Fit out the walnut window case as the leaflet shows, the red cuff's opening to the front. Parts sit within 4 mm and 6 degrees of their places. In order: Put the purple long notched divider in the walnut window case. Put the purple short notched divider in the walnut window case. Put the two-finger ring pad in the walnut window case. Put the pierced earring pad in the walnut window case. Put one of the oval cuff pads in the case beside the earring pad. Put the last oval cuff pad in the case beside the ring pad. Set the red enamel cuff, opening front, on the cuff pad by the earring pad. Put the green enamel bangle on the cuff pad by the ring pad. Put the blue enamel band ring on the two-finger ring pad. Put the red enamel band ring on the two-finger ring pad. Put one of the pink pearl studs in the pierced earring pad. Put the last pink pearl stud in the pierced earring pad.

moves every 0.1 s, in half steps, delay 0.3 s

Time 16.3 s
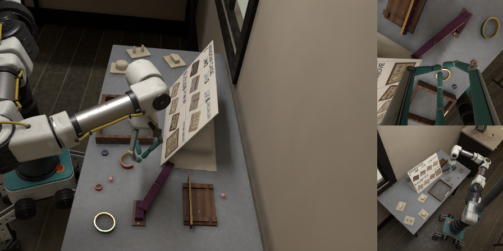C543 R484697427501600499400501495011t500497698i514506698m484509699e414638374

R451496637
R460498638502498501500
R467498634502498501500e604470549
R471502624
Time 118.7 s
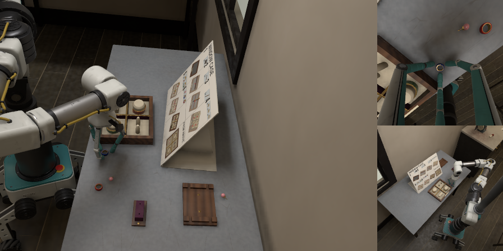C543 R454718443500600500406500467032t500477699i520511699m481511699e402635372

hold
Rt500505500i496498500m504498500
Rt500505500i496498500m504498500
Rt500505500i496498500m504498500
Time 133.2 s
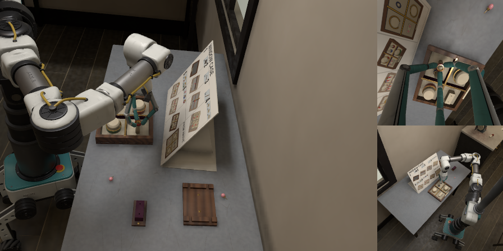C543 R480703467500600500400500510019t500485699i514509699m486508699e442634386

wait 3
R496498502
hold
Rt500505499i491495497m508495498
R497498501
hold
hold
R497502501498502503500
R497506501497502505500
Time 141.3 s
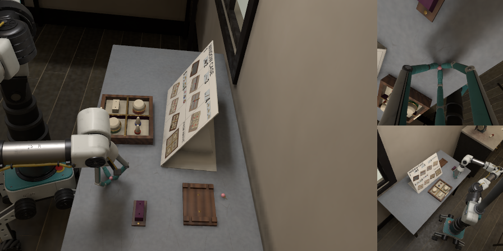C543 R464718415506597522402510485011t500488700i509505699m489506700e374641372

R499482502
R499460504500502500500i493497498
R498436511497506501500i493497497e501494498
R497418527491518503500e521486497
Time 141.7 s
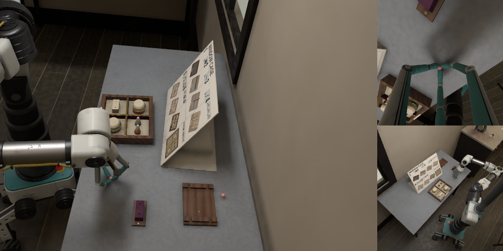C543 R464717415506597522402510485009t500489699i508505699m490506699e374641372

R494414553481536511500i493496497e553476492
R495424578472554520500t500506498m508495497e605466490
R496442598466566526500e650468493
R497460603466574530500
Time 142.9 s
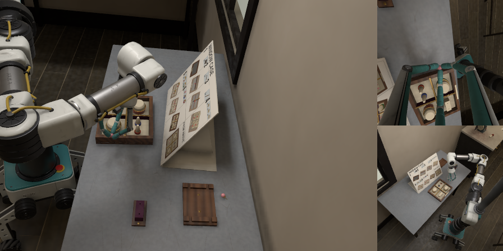C543 R461697447469595496431480570008t500489699i508505699m490506699e430633380

R495502580504582541500
R493504579507584540500
R492504578511584538500
R488506576514584538500
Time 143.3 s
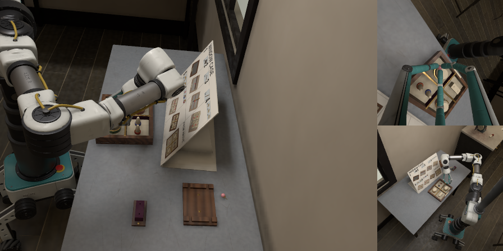C543 R459697462449585513475471592008t500489699i508505699m490506699e439635384

R488506573517584535500
R486508572520584532500
R484512571521584530500e425488465
R484516564521574526500e430490468
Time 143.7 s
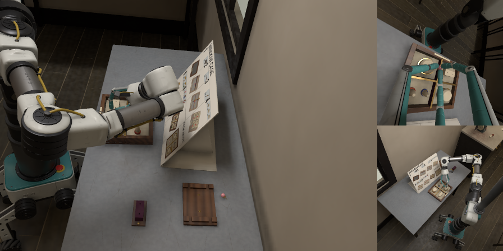C543 R458697477445571544526465590008t500489699i508505699m490506699e434636382

R487524549518558519500e442494476
R491528532512538510500
R493530517
R496524509
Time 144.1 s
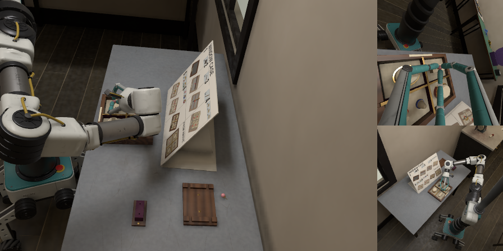C543 R456699489459557571565463566008t500489699i508505699m490506699e424634377

R498514503502504501500
hold
R497500501500500500500
Rm508494496
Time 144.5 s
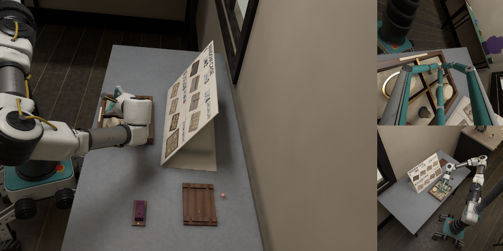C543 R456703492465554576572463559008t500489699i508505699m490506699e422634376

hold
hold
hold
hold
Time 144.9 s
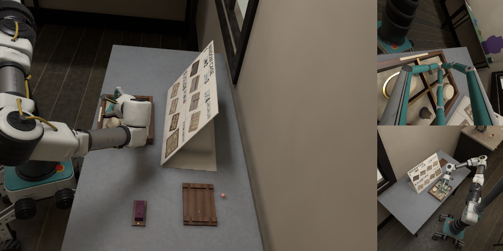C543 R456704492465554576572463559008t500489699i508505699m490506699e422634376

hold
R497502501
R497506501501502503500
R497510501
R497512501
R497512501
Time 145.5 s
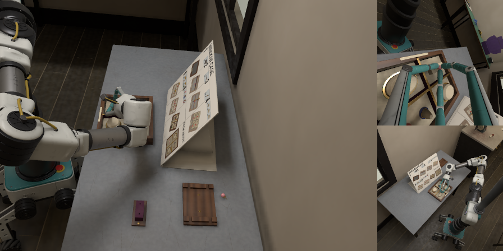C543 R456704492465554576572463559008t500489699i508505699m490506699e422635376

R497512501
R497508501
hold
hold
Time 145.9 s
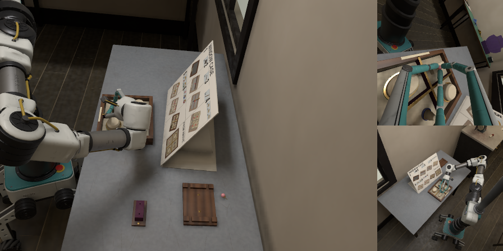C543 R456706491465553577573464559008t500489699i508505699m490506699e423635377

hold
Rt500504499i495496498m506496498
Rt500501499i498499499m502499499
Rt500499500i500501500m499500500
Rt500499500i501501500m499501500
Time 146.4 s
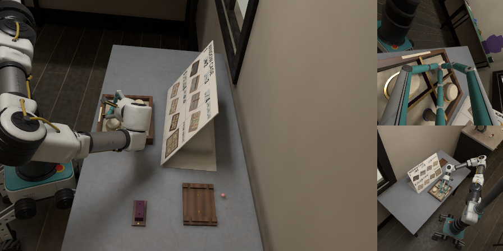C543 R456707491465553577573464559008t500489699i508505699m490506699e423635377

Rt500498500i502501500m499501500
Rm499501500
Ri502501500m499500500
R501490496i502501500m499500500
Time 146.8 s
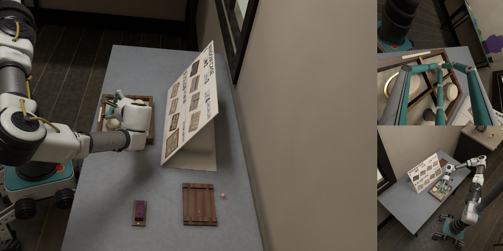C543 R456707491465553577573464559012t500487699i509506699m489507699e423635377

R503480488t500499500
R513466470498498496500
R523458453494496494500
R537460433488492485500i501501500
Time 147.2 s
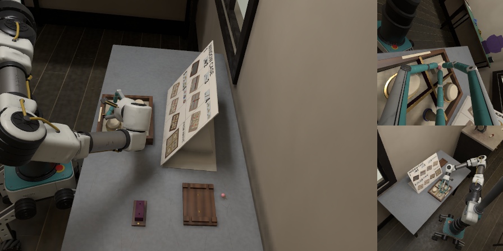C543 R457706491465554577573464559015t500486699i512507699m488507699e422635377

R548470416482488481500
R555478405476484475500m499500500
R560484398471482471500
R561486396469482470500e498500499
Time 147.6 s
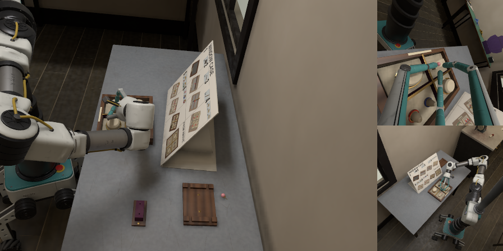C543 R461701483465558574569463562017t500485699i513508699m488507699e419633375

R562488395469482468500e498504499
R563490396467482466500
R563492396466484468500
R563494396466486468500
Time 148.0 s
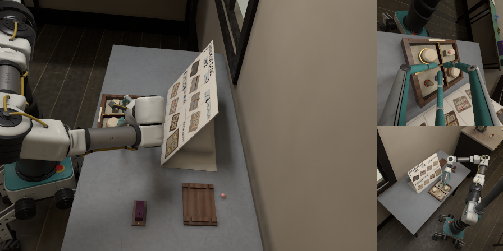C543 R471700465469573561557463573017t500485699i513508699m487507699e418632375

R567492398466488468500
R571492396465488465500
R572492397465488465500
R578494398465490465500
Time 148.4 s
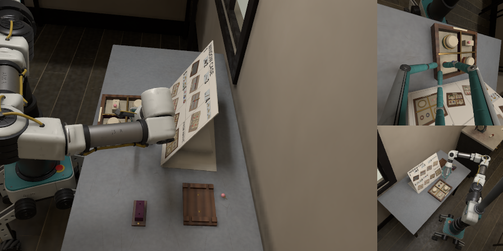C543 R484700445481589542543469585017t500485699i513508699m487507699e417632375

R583496399464492467500
R590496403466494468500
R596496408468496469500e520508506
R604496415470496469500
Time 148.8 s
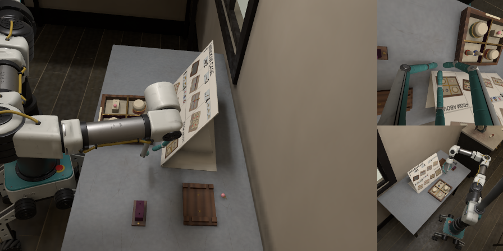C543 R498700427497597524532479592017t500485699i513508699m487507699e418631375

R611496425474496471500
R622496441478498476500
R628496457483498482500
R633500480489500488500
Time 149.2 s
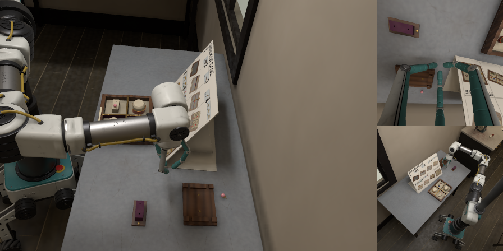C543 R513700413511599509528488595017t500485699i513508699m487507699e422632376

R634504497
R622512508
R605522511
R576536512
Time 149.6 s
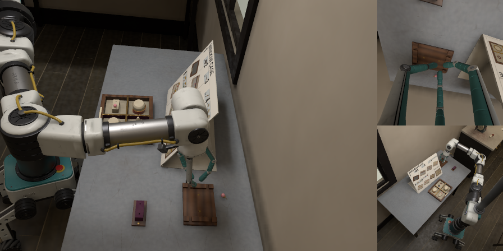C543 R535700405520598501526494596017t500485699i513508699m487507699e436634383

R548544507
R523546505
R508538503
R499522502
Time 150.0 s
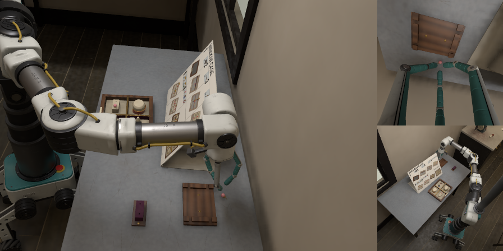C543 R552705406520598500526494596017t500485699i513508699m487507699e449637392

hold
hold
R497498501
hold
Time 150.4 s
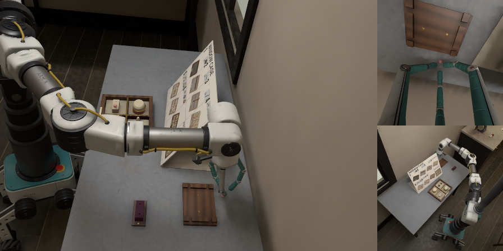C543 R554711407521598500526494596017t500485699i513508699m487507699e450638392

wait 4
R496502502498500499500t500498500i501500500m499501500
R493510503
R493520503
R494526501
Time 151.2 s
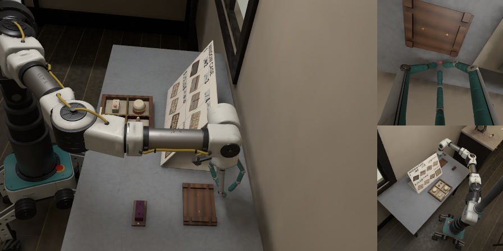C543 R554712407521598500526495596018t500484699i513508699m487507699e450638392

R494526501
R497522501
R496514502
hold
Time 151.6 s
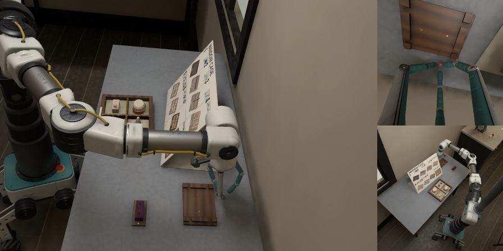C543 R554716407521598499526495596020t500483699i514508699m486508699e449639392

hold
R497498501i501501501
hold
hold
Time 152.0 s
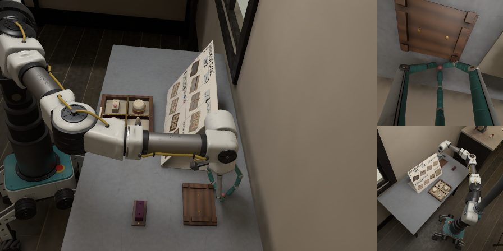C543 R554718407521598499526495596020t500483699i513508699m486508699e449640392

Rt500504500i497498501m504498500
hold
Rt500504500m504498500
Rt500504500i496497500m504498500
Ri496497500m504498500
Rt500501500i498499499m502499499
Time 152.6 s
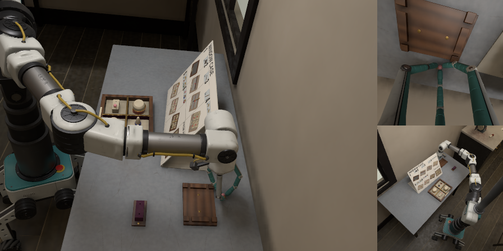C543 R554718407521598499526495596012t500487699i511506699m489506699e450640392

Rt500504498i493496497m507496497
Rt500506497i492495496m509495496
R497492501t500506498
R497480501t500504499i494496498m506496498
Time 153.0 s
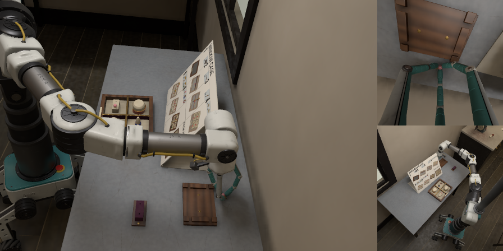C543 R554718407521598499526495596010t500488699i510506699m491506699e450640392

R496460502t500503499i495497498m505497498
R493434503
R480416501
R461406498
